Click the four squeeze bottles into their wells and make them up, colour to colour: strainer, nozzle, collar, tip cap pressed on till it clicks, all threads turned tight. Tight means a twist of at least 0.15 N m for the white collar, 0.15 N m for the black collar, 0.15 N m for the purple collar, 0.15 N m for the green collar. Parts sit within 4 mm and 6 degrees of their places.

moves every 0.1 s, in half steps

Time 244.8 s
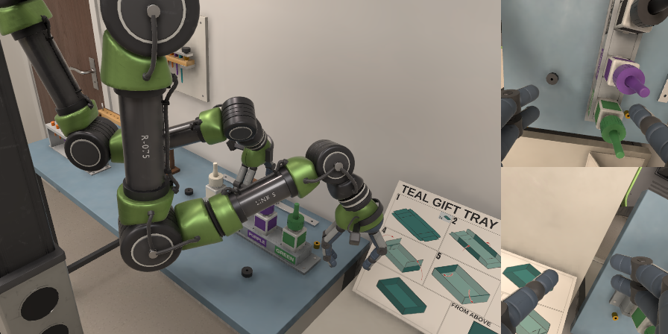C530 R557649413500600500403500523052t500465646i512533646m488534646e460616392 L506646473501600500561500579089t500554645i512447647m488447647e412613467

L367446507500512503500
L376454507501510501500
L401474504
L429494503500504500500
L462506502
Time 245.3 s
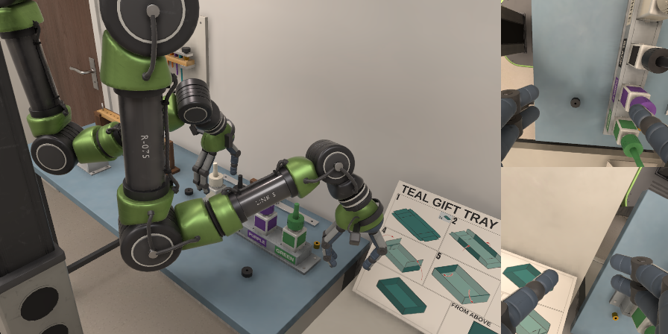C530 R557648413500600500403500523052t500465646i512533646m488534646e460616392 L484638474500600500566500575089t500554645i512447647m488447647e393616468

L483506500499502501500
hold
hold
hold
L497500500
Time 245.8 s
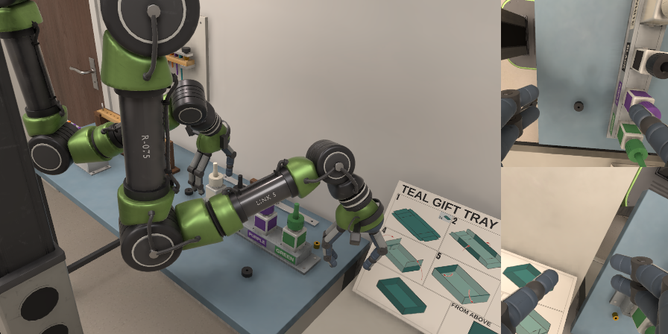C530 R557649413500600500403500523052t500465646i512533646m488534646e460616392 L482639474500600500567500574089t500554645i512447647m488447647e391616468

hold
hold
hold
hold
hold
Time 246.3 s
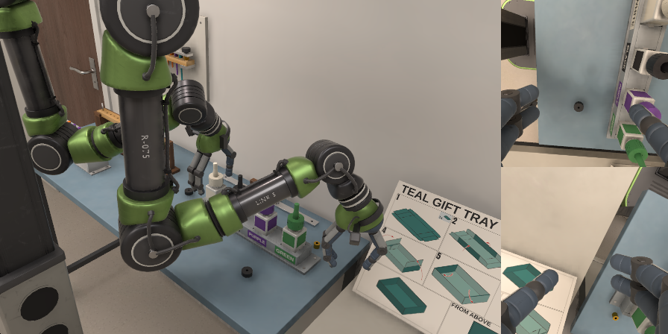C530 R557649413500600500403500523052t500465646i512533646m488534646e460616392 L482640475500600500567501574089t500554645i512447647m488447647e391616468

hold
hold
hold
hold
hold
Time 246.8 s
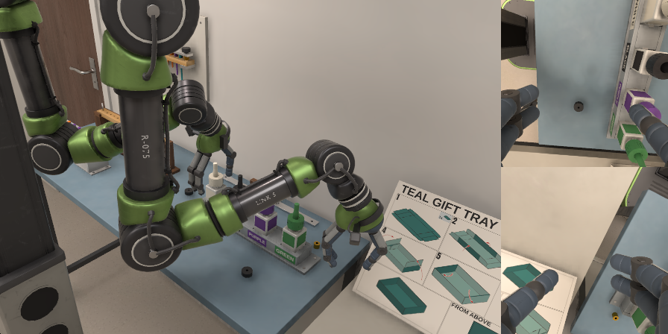C530 R557649413500600500403500523052t500465646i512533646m488534646e460616392 L482640475500600500567501574089t500554645i512447647m488447647e391616468

done
